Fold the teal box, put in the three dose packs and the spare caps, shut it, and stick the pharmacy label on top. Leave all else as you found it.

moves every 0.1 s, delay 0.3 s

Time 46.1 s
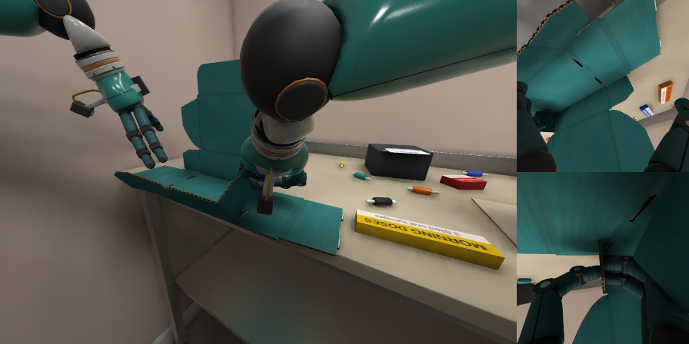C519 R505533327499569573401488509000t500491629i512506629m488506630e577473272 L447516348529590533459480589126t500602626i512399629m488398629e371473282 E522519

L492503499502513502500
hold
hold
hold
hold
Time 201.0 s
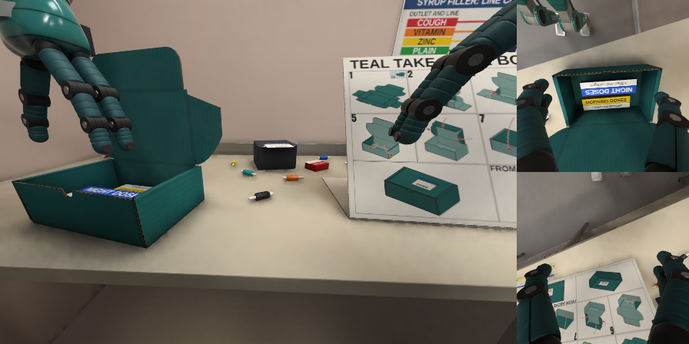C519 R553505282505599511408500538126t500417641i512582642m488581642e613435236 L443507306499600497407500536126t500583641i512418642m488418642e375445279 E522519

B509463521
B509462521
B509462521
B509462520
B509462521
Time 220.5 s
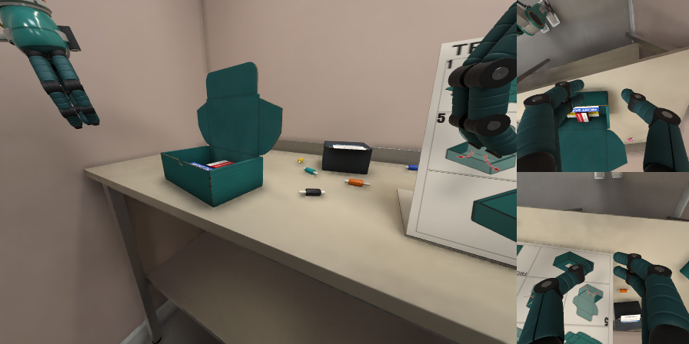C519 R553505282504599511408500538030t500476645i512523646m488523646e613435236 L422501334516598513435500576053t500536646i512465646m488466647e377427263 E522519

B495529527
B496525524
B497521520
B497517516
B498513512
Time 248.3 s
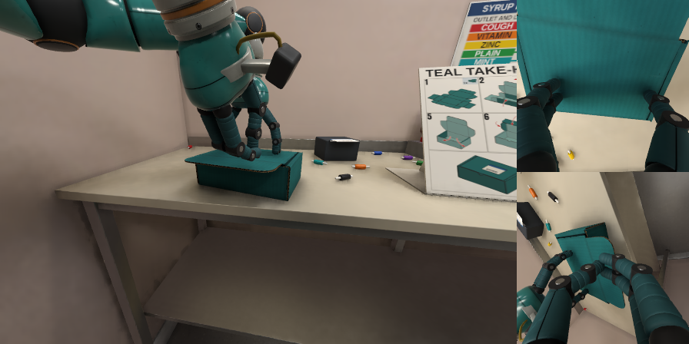C519 R496513315521581555456558432000t500494644i512503646m488503646e552437271 L496518356500600498405501532120t500569645i512432646m488432646e431467321 E522519

hold
Lt500500501
hold
R501500499
hold
R501500500
hold
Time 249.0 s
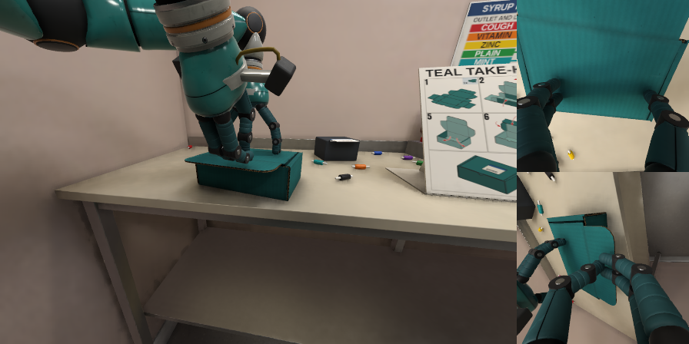C519 R494515317516582555465557426000t500494644i512503646m488503646e553438272 L496518356500600498405501532120t500569646i512432646m488432646e431467321 E522519

hold
R498510499
R496519498501500499500e490508503
R497521498506501496500e482506502 Lt500500499
R498517498512501494500i500499500
R499516499516501494500
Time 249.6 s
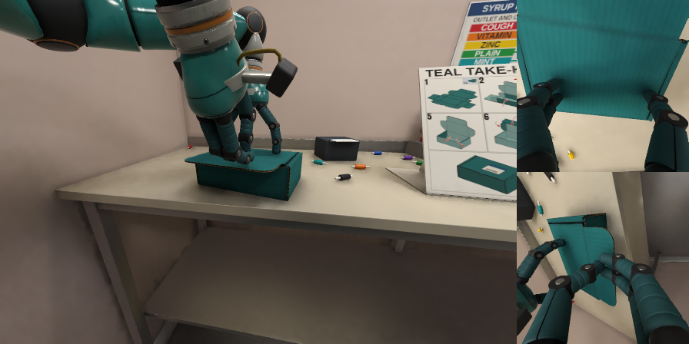C519 R494516316516582555465557426000t500494644i512503646m488503646e553439272 L496518356500600498405500532120t500569646i512432646m488432646e431467321 E522519

R500516501517501494500
R502516504515501494500t500502500
R503515506512501495500
R504512509508501497500
R504509510504501498500
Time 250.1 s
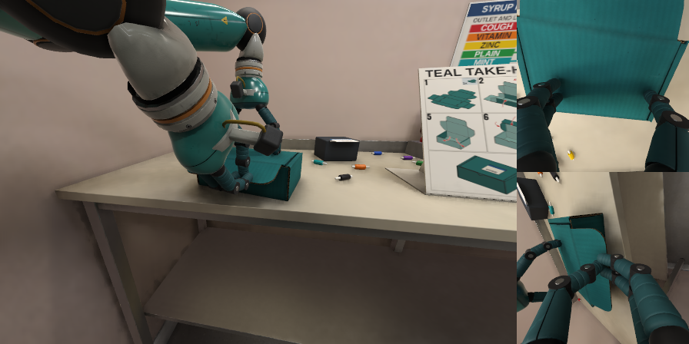C519 R493525316524566571470575441000t500493644i512500645m488502646e540443273 L496518356500600498405501532120t500569645i512432646m488432647e431467321 E522519

R503506508t500502499i500502501
hold
R501502501t500501499
Lm500499500
R500501500
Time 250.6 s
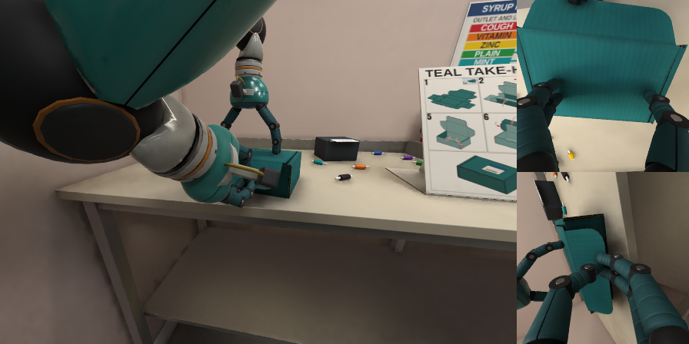C519 R495530320529554579474584452000t500493645i512500645m488501645e534449273 L496518356500600498405501532120t500569645i512432646m488432646e431467321 E522519

R497499493 Lt500500501
R494495485
R493489482
R493484483m500499500 Lt500499500
R495480487m500499500 Lm500501500
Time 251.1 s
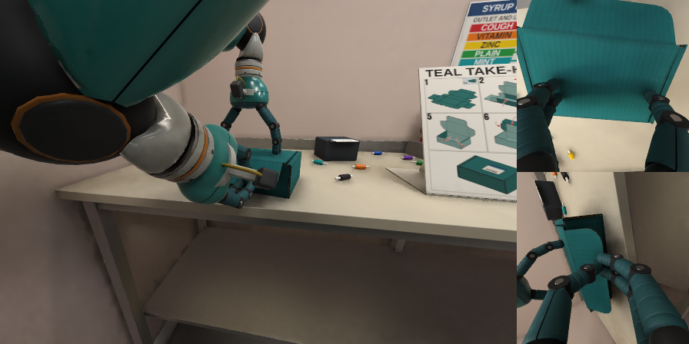C519 R494529318529554579474584452000t500493645i512501645m488502646e534448273 L496518356500600498405501532120t500569645i512432646m488432646e431467321 E522519

R496477491 L500499500
R498475496 L500490500
R500476501 L501481501500499500500
R501485502e503487496 L502476503501499500500
L504477507502499500500
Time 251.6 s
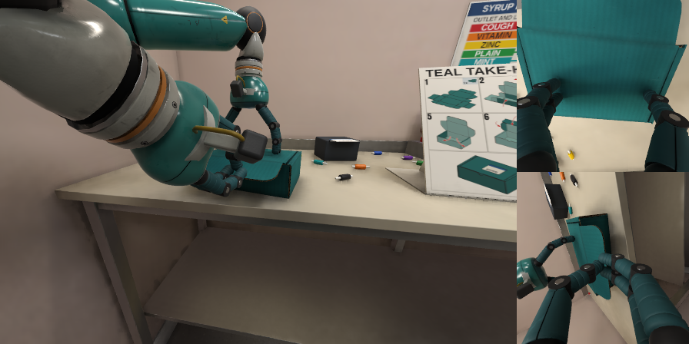C519 R491519310529554579474584452000t500493644i512502646m488502646e533442271 L496517356500600498405501532119t500569646i512432646m488432646e431467321 E522519

R500500500t500502500 L506482515503499499500
L509489522504499499500
L511492526506500498500
L511493524506500498500
Ri500499499 L506495515504500499500
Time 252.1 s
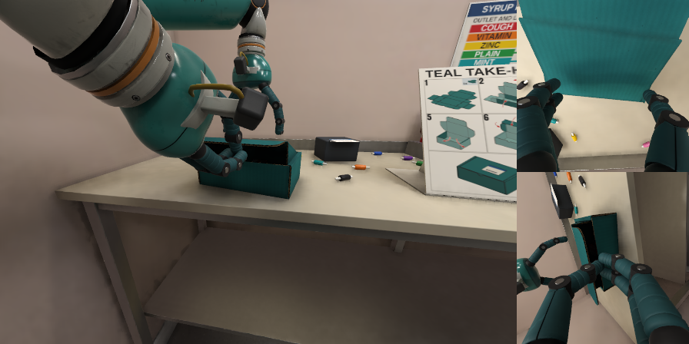C519 R491514311529554579474584452000t500493645i512502646m488502646e535437270 L498506361501600502405501530119t500568646i512432646m488432647e435462321 E522519

hold
R500500500
Ri500499500
L500502502
R501499502 L502512511498499500500
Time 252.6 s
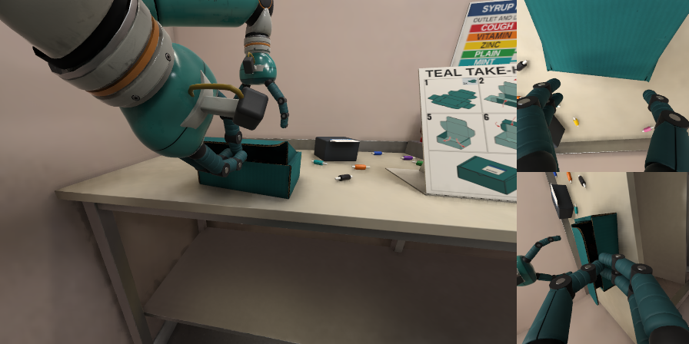C519 R491514311529554579474584452000t500494645i512502646m488502646e535437270 L502504369503600508405500530119t500568646i512432646m488432647e441460321 E522519

R502498505 L504523518496498501500
R503498507 L504528514496499502500
R503497506500499500500 L502527507497499501500
R502497505 L500526502498499501500
R502497505 L499524499498500501500
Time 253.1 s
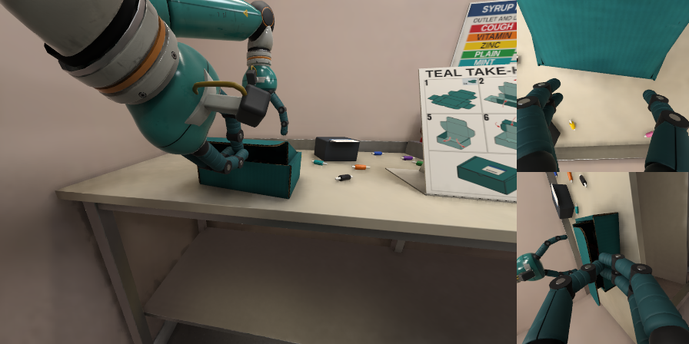C519 R492514312529554579474584452000t500494645i512503646m488502646e535437270 L503509373502600505404501529119t500568646i512432646m488432647e446462321 E522519

R502497506 L499519496498500501500
R502498506 L498513494498500501500
R501499503 L498505496
L499501499499500500500t500501500
R500500500 L500500500
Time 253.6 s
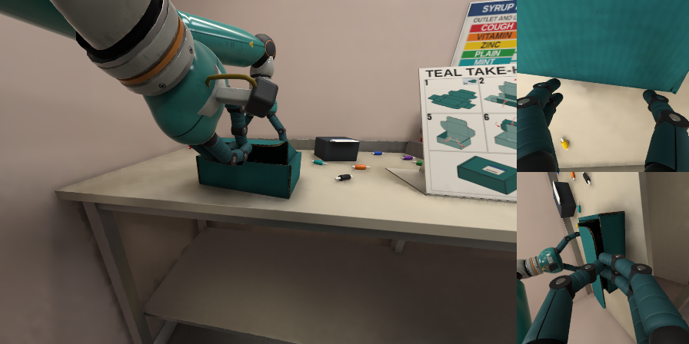C519 R493512315528554579474584452000t500494645i512503646m488502646e537436270 L503523373500600499404500528119t500568646i512432646m488432647e451469321 E522519

hold
hold
hold
hold
hold
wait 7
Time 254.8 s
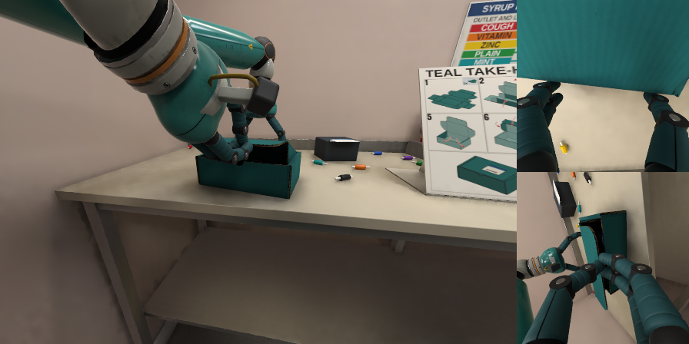C519 R493512316528554579474584452000t500494645i512503646m488502646e538436270 L503524373500600498404500528120t500569646i512432646m488432647e450469321 E522519

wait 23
R500498500
R500496500
R502498504
R503501508
R503507508
R504511507i500498499 Li500500501
R504513509
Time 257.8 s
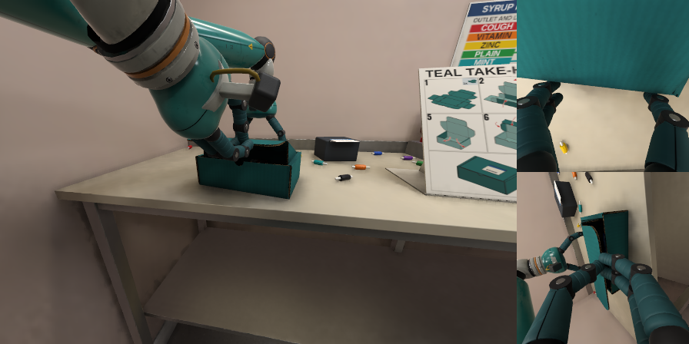C519 R494511317528554579474584452000t500494645i512503646m488502646e538436270 L503523373500600498404500528120t500569646i512432646m488432647e450469321 E522519

R504512511 Lt500499500
R505512512t500503499i500496499m500496499
R506510513
R507505515t500503498
R507500516t500503499i500498499m500496498
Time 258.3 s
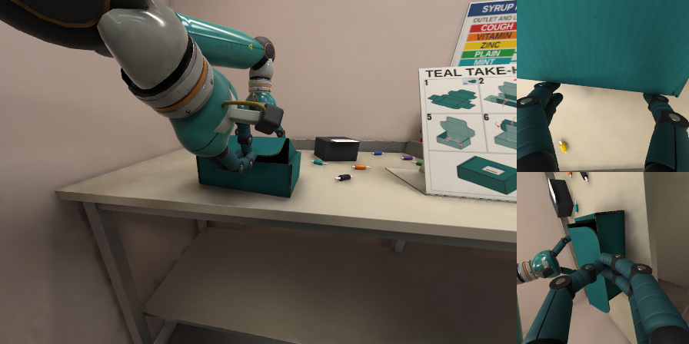C519 R495516320528555579474584451000t500494645i512503646m488503646e539439271 L503523373500600499404500527120t500569646i512432647m488432647e450469321 E522519

R507497516t500505498i500496498m500494497
R507496516 Li500501500
R507496516t500506497i500494497m500492496
R507496516
R507498516t500507497i500493497m500491496 Lt500500499
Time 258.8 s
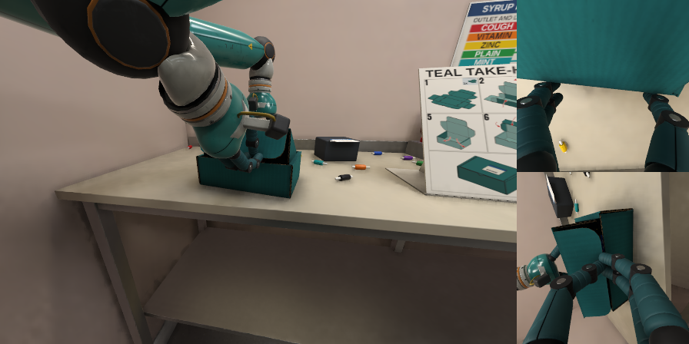C519 R498518327528555579474584451000t500496644i512503647m488504647e541442272 L503523373500600499404500527119t500569646i512432647m488432647e450469321 E522519

R508499517t500507497i500492497m500490496
R508499517i500494497m500493497
R508499517t500505498m500494497e504500500 Lt500501500i500501500
R506500511i500495497
Rt500506497i500494497 Lt500500501
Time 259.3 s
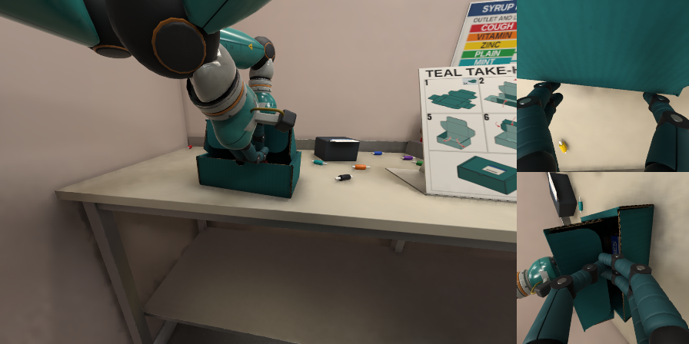C519 R501517335528555579474584451000t500497643i512502646m488502646e544442273 L503523373500600499404500527119t500568645i512432647m488432647e450469321 E522519

Rt500508496i500492496m500492496
Rt500509496
Rt500510495i500491495m500491495
Rt500504498i500495498m500495498
Rt500498501i500501500m500501500
hold
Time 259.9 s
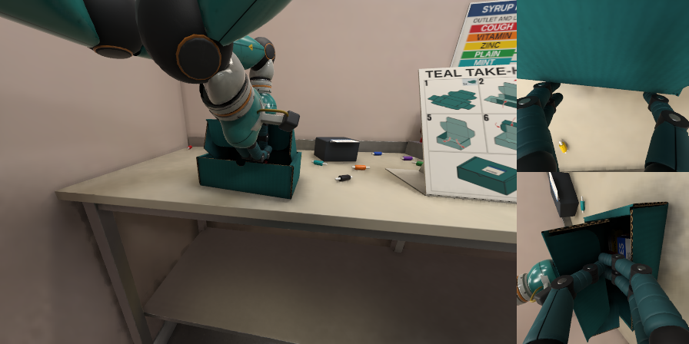C519 R502518338528554579474584452000t500497643i512502646m488502646e545443273 L503524373500600498404500527119t500569646i512432646m488432647e450469321 E522519

Rt500498500
Rt500503498i500495498m500495498
R498500496t500499499i500499499m500498499
R495500488t500488502i500511501m500511501
R492500481t500477502i500518501m500521501
R492501480t500479502i500523501m500525501
R491501479t500478501i500518500
R490500477t500483501
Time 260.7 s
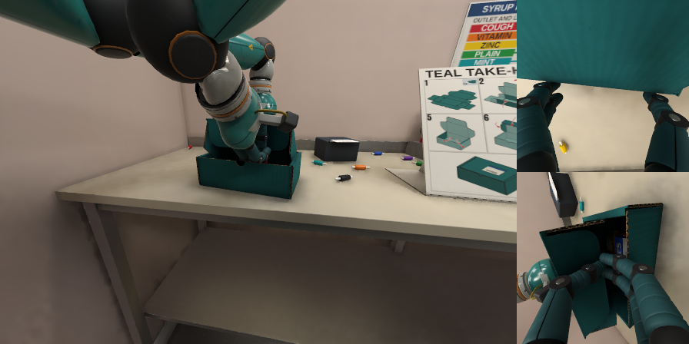C519 R502518337528554579474584452000t500496643i512504646m488504646e544442273 L503524373500600498404500527119t500569646i512432646m488432647e450469321 E522519

R490498476t500487500m500503499
R490495476t500493500i500501500e491491496
R491488479t500501500
R493479484t500506500
R500471498497500501500t500507500
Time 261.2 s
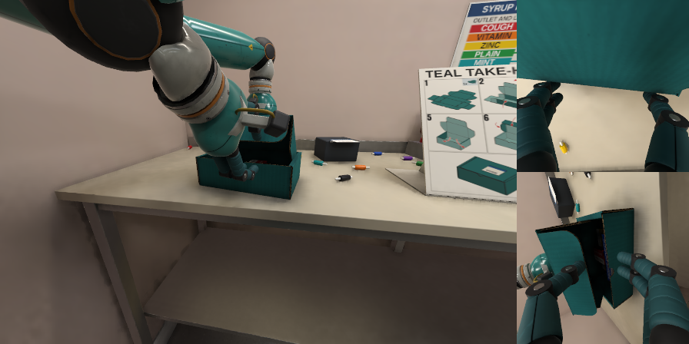C519 R497517324528554579474584452047t500464645i512529647m488529647e541441272 L503524373500600498404500528119t500569646i512432646m488432647e450469321 E522519

R507469516493499503500 Li500501501
R514470531490499504500
R518473540489499505500
R514482532492499504500
R506492515 Li500500499
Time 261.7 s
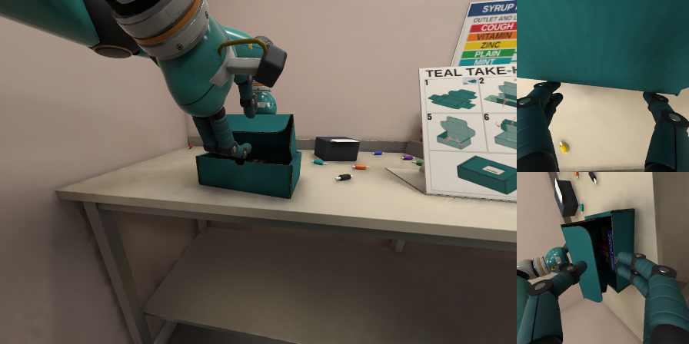C519 R495505320527558577473581448043t500469645i512529647m488529646e544432269 L503523373500600498404500528119t500569646i512432647m488432647e450469321 E522519

Li500499499
R500499500500500500500
Li500499500
hold
R502500503499499501500
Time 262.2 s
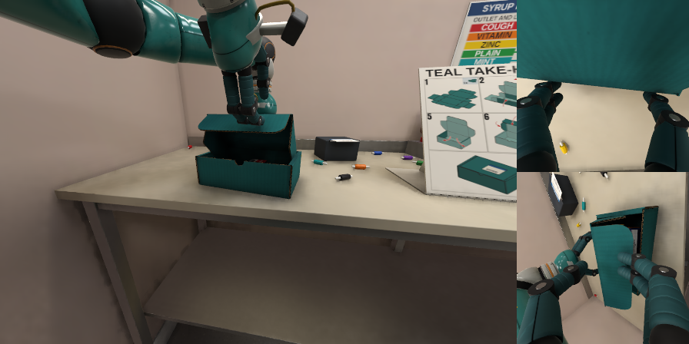C519 R500497333523568569470573438042t500469645i512529647m488529646e553431268 L503523373500600498404500528119t500569646i512433647m488432647e450469321 E522519

R506498509497498501500
R507501511494497502500
R505507508490498504500
R503511505488499505500e508509503
R502512504488499505500e503509504
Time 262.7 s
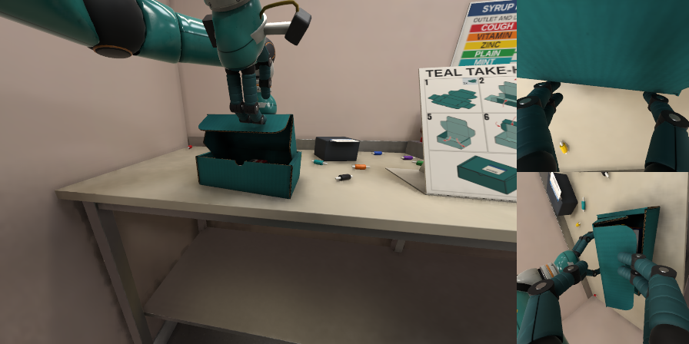C519 R502497334521570568470571436042t500469645i512529647m488529646e555431269 L503523373500600498404500528120t500569646i512432647m488432647e450469321 E522519

R502512505489499504500
R502513505489499504500
R502512506488499505500
R503512507488499505500
R503511508488499505500
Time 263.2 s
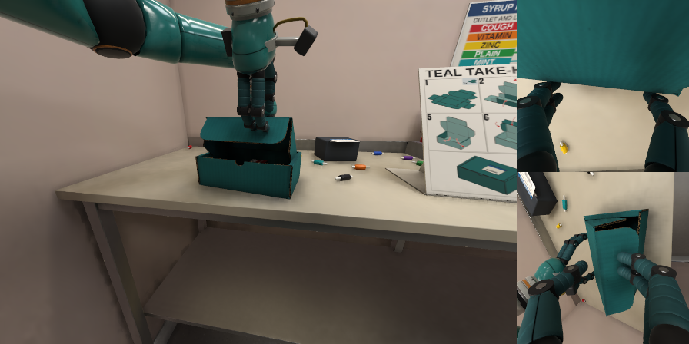C519 R503502337514584552467554422042t500469645i512529647m488529646e559436270 L503524373500600498404500528119t500569646i512432647m488432647e450469321 E522519

R503511508488499505500
R502511505494499502500m500499500
R500511500503500499500
R499511496509501496500i500498500
R499510496511501496500
